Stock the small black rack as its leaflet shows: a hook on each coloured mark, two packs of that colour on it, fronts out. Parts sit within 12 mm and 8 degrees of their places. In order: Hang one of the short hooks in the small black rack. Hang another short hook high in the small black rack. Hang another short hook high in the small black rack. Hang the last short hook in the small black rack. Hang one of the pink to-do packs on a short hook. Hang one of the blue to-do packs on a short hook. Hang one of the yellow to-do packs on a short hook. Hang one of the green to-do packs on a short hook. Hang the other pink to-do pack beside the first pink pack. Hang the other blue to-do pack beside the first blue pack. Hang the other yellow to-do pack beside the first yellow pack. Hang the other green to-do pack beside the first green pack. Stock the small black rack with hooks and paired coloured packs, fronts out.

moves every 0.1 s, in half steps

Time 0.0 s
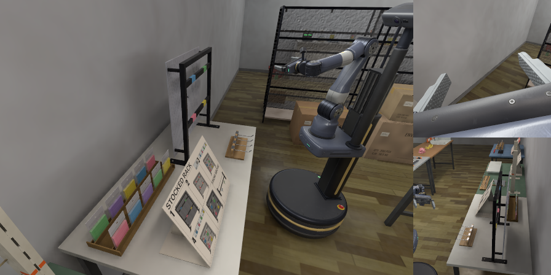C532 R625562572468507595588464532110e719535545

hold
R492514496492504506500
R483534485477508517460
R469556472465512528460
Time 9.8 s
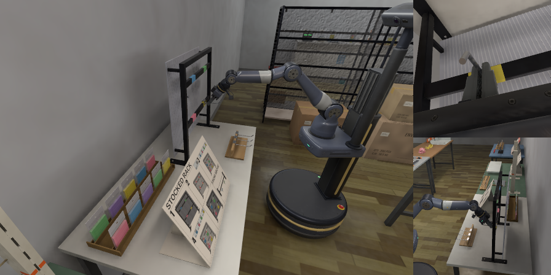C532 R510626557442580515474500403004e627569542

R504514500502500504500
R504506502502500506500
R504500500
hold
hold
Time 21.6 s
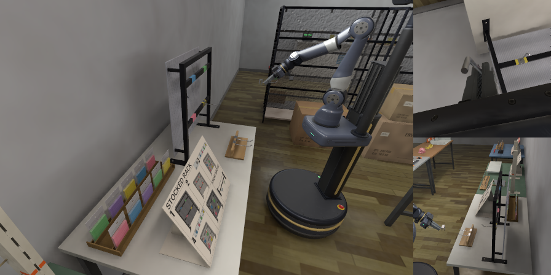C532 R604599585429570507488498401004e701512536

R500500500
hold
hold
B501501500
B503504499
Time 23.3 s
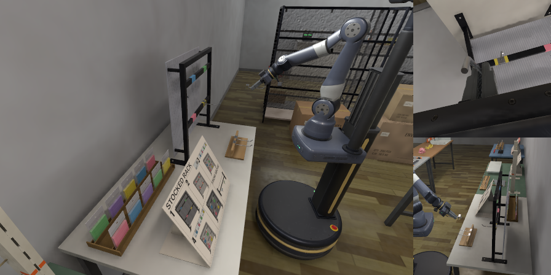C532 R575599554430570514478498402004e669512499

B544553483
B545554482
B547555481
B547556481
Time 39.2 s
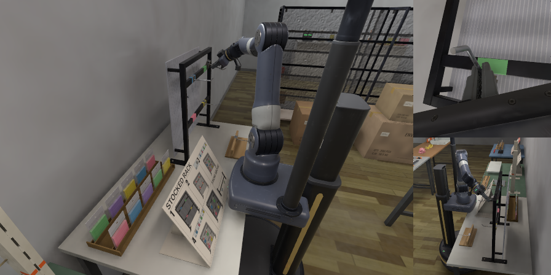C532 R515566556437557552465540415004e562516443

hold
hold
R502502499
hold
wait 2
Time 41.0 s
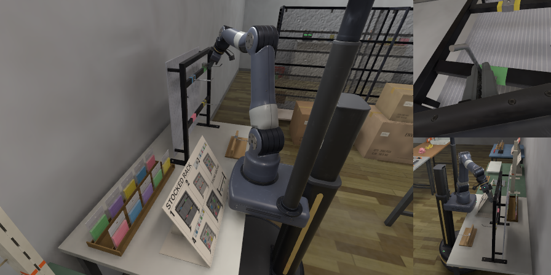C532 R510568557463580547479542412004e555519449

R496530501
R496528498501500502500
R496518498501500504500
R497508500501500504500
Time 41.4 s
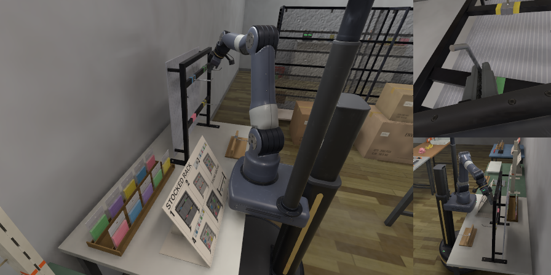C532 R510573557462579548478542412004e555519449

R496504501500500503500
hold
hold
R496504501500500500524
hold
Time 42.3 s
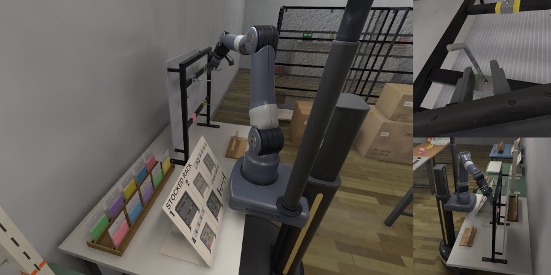C532 R510574558461579548478542412028e555519449

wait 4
R500496497
hold
hold
hold
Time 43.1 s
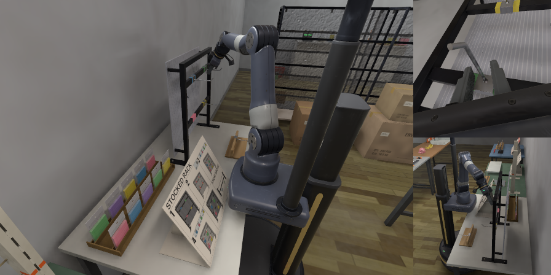C532 R510573557461579548478542412028e555519449

R516484488
R533470474
R535464454507500496500
R524476439513500491500
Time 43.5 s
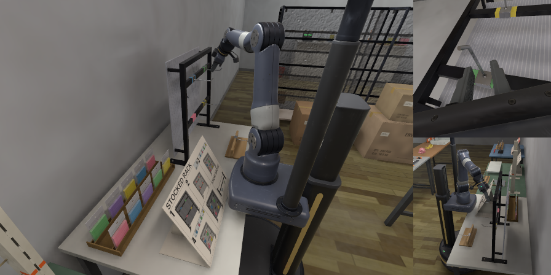C532 R516568551463578551478546414028e558516442

R514522430515502487500
R508572433512502487500
R517602446508502488500
R530614458505504488500
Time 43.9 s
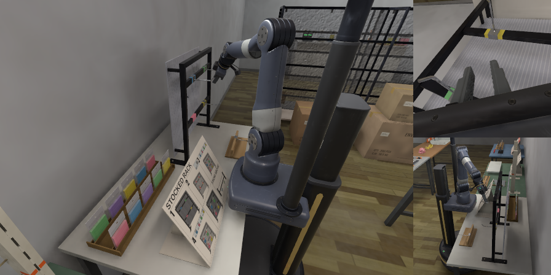C532 R519584538471576558482555418028e561513428

R544614468505506488500
R553612473506508489500
R561608476508510491500
R568606478508510491500
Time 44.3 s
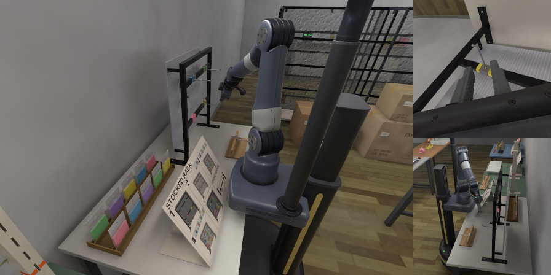C532 R529605533479575563481560422028e561513430

R570604477508508491500
R569604475508508493500
R567604471506508495500
R566602467506508495500
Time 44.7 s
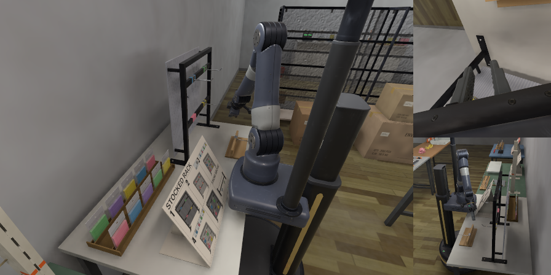C532 R546631527488572568480566427028e560516442

R562604462507506496500
R557604459507504496500
R552602456505502496500
R547598457505500496500
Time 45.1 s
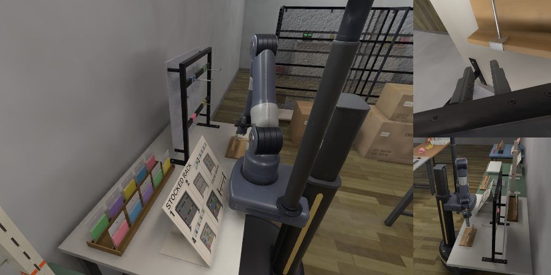C532 R558654518491569572480569431028e562527465

R538580465
R530560474503498500500
R515530487
R505510496
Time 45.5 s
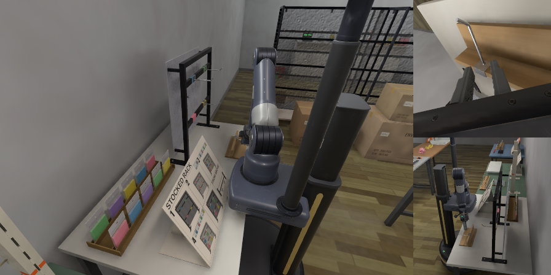C532 R563665513490568573481570432028e569541482

hold
R500498500
hold
hold
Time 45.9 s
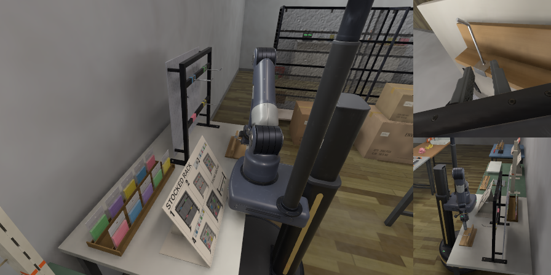C532 R563665513490568573481570432028e569541482

R502514517501500502492
R505526533
R504530536500498500500
R503528531
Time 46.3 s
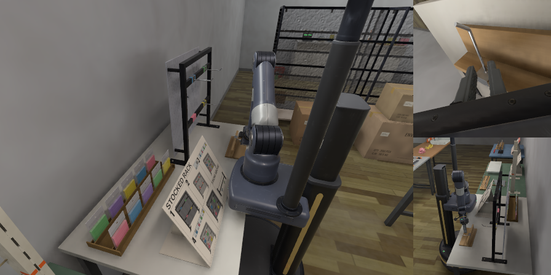C532 R564670520489568573481571432020e570546486

R504528529
R502524524
R500516516
R498508507
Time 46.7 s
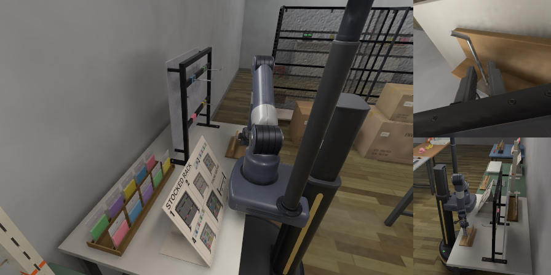C532 R564674524489568573481570432020e571551490

R500502503
hold
hold
R499498498500500500480
hold
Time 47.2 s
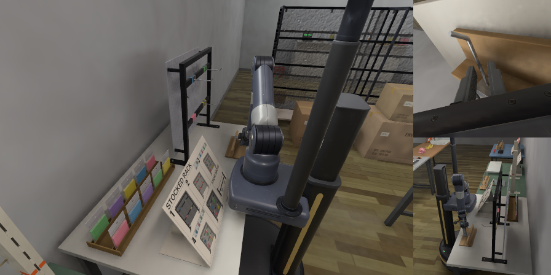C532 R564675525489568573481571432017e571551490

hold
hold
hold
hold
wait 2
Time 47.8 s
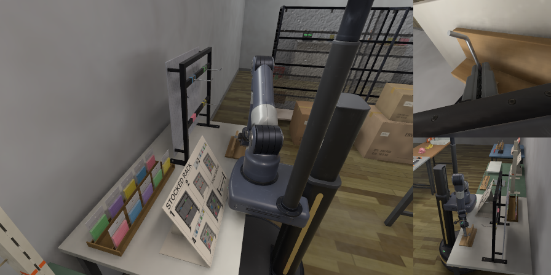C532 R564674525489568573481570432004e571551490

R500474500
R500448500
R497434497503502500500
R489430496503504500500
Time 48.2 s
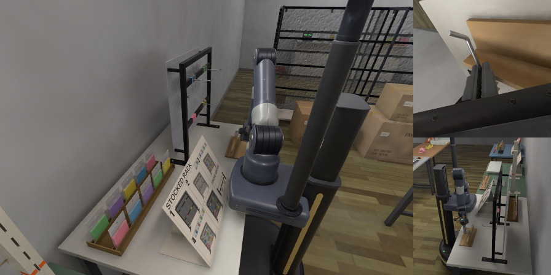C532 R564665524490567573481571432004e570542483

R457428487501504502500
R424428476501504504500
R400436467502502506500
R393442465502500509500
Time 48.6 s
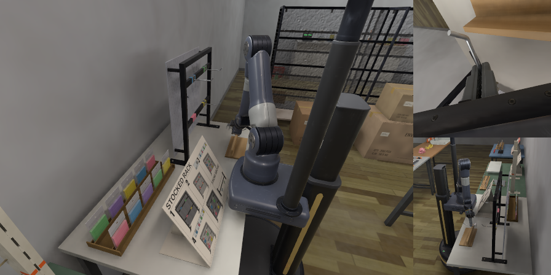C532 R547649519490566574476571434004e557528467

R391440465503500513500
R393436465505500515500
R396430465506498516500
R399428465506498519500
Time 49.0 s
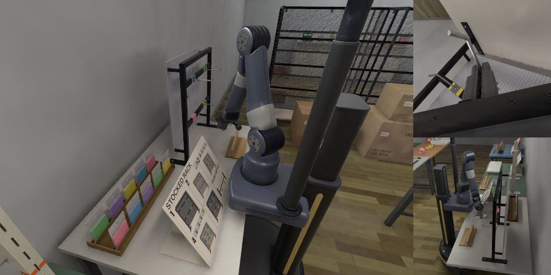C532 R524635511482562577469570436004e547519447

R398430464506496519500
R401438464506494519500
R417448471504496517500
R439462478503498513500
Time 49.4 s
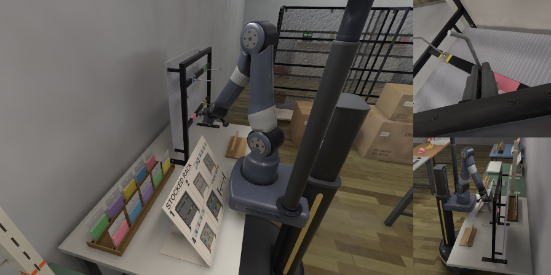C532 R504623503473556578461568437004e548515432

R467478489
hold
hold
R501500502
R500502503501500502500
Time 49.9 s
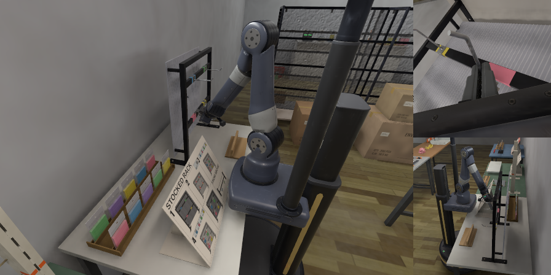C532 R502621502471555578460567438004e549515430

R492510509
R485518516498498501500
R479516515
R481508511499500498500
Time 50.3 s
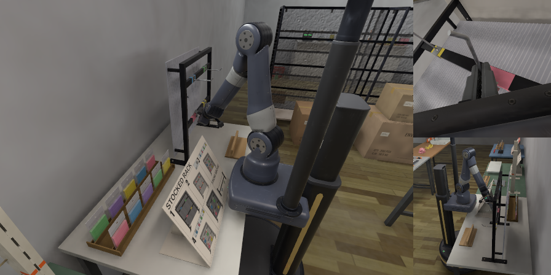C532 R499624505470556578460567437004e545516434

R488498505497500487500
R497494503493500474500
R498492501491500468500
R497492500491500468500
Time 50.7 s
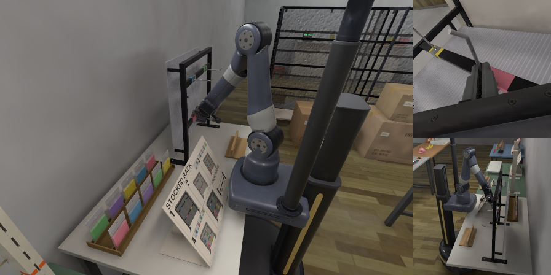C532 R497623506480563575471570434004e545516432

R497492500491498468500
R497494500491498471500
R499504498493498482500
R502518499
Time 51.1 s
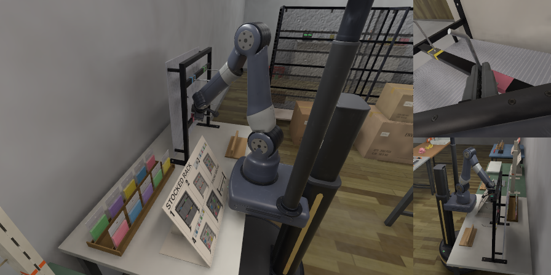C532 R497622505493570571485570430004e543516432

R503526500
R503528500501500502500
R503516500503500503500
R502506499501500504500
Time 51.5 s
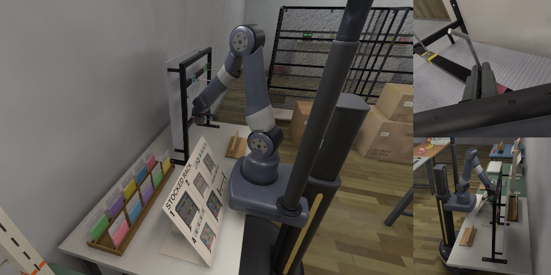C532 R497627505492569572485571431004e540518434

hold
hold
R502502499500500500518
hold
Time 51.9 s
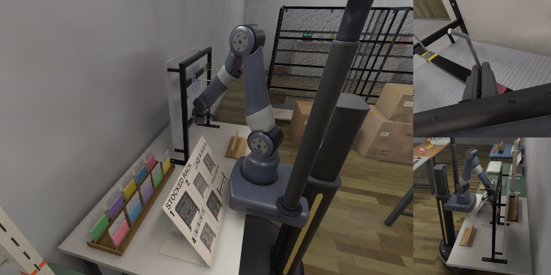C532 R497627505491569572484570431005e540518434

hold
hold
hold
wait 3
R501498502
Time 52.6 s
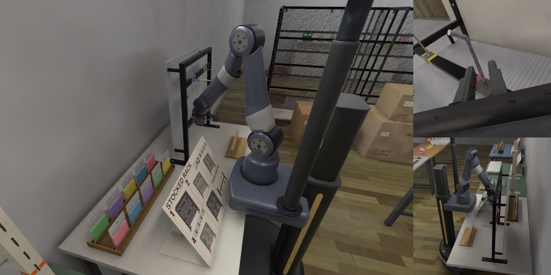C532 R497628505491569572484570431022e540518434

hold
R501500502
R501500502
hold
R503496497
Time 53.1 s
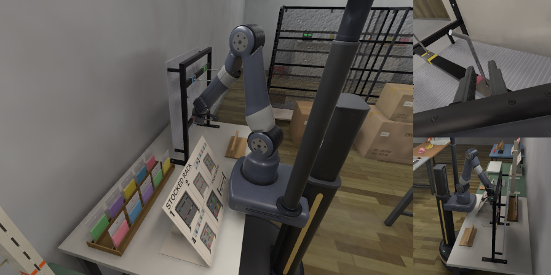C532 R497628506491569572484570431022e540518435

R513484481
R523472465500498503500
R519468457499492520500
R508474457496486535500
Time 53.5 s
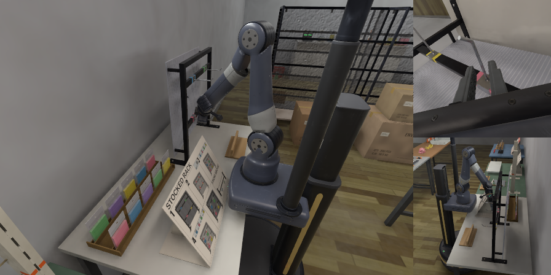C532 R500624501488569572483570430022e548514428

R494486450484486543500
R482492442472490548540
R473498428461492547540
R466502418453494540540
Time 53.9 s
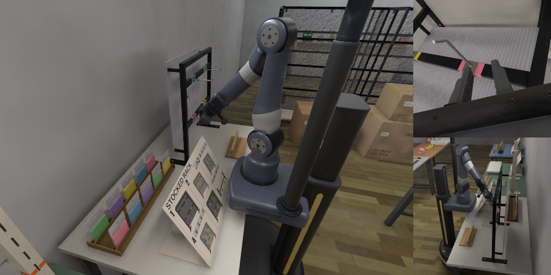C532 R498621489460570559469551420031e561512420

R468502430458494528540
R476504447468496515540
R482506458474496507536
R485506461477496504500
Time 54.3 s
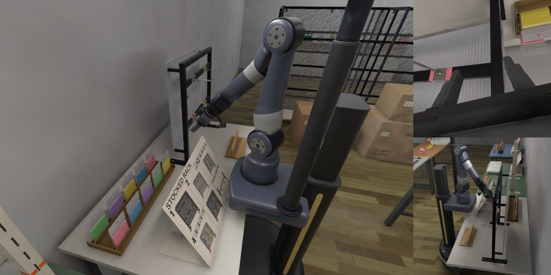C532 R492622473445576535467519408072e564512417

R485504461477496504500
R477506451474496501500
R465514432467490492500
R458522417460486484500
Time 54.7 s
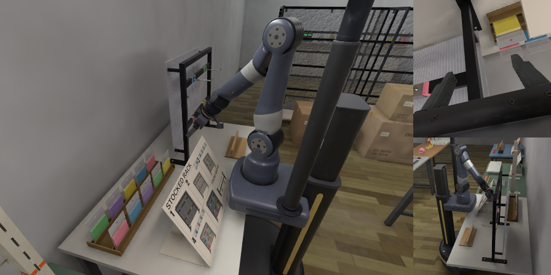C532 R487624462445582517471500404090e562512418

R442530420461484470500
R422536430468480456500
R404538459480480449500
R390538486488486447500
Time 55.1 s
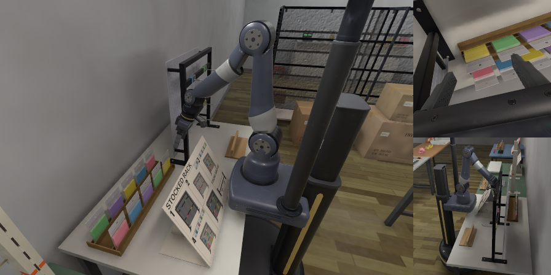C532 R472631448472596491481486403090e542516427

R390536513494494450500
R391534530498500452500
R401528541499504456500
R412522544500504460500
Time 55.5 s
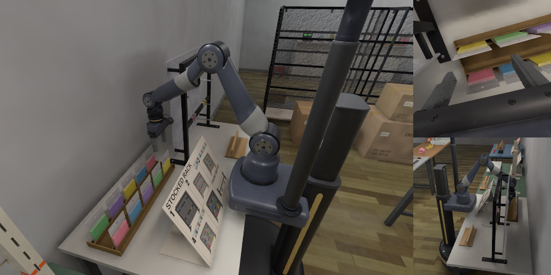C532 R449638453509599489477491403090e510534435

R424518544501504462500
R435516535504502468500
R449512523503500476500
R474504512501500489500
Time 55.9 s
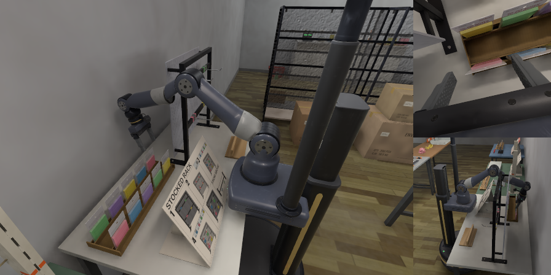C532 R435642460531595490474499403090e490558440

R494500505500500497500
hold
R502498499
hold
hold
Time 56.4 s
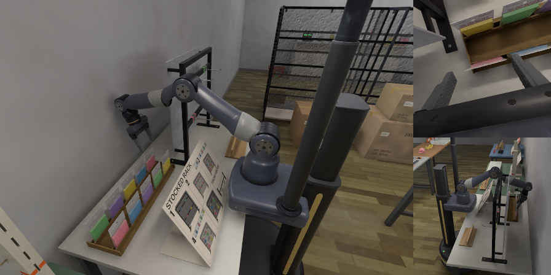C532 R433642460534593491474500403090e489560441

hold
R503496500
hold
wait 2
R506528498
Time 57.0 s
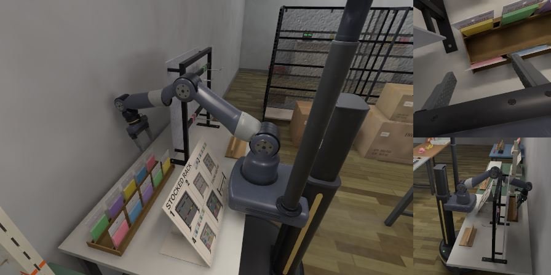C532 R433642460534593491474500403090e489560441

R509556495
R508562493
R503552497
R503532500500500500500
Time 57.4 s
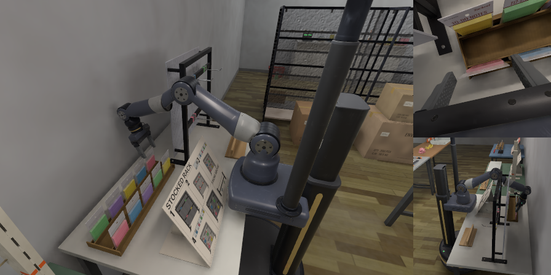C532 R434654460534593491474500403090e487564441

R501514502
R501502502
hold
R503498500500500500496
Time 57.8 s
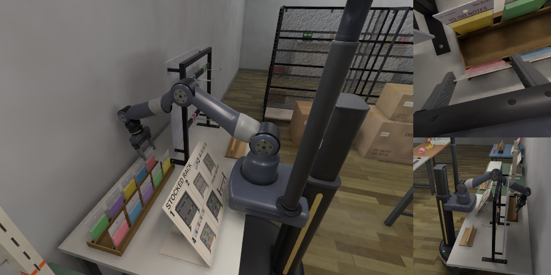C532 R434656460535593491474500403090e486565441

hold
hold
R502498499500500500496
hold
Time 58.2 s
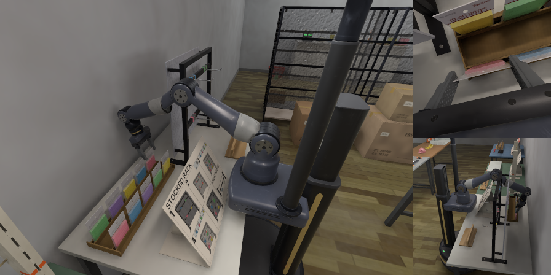C532 R434656460535593491474500403082e486565441

R500498500500500500496
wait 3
R503500500500500500496
hold
hold
R503472500
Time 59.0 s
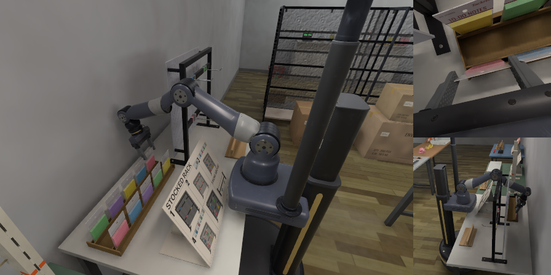C532 R434656460535593491474500403081e486566441

R503444500501502502500
R504426502508514506500
R507424502513528510500
R525410495520542511500
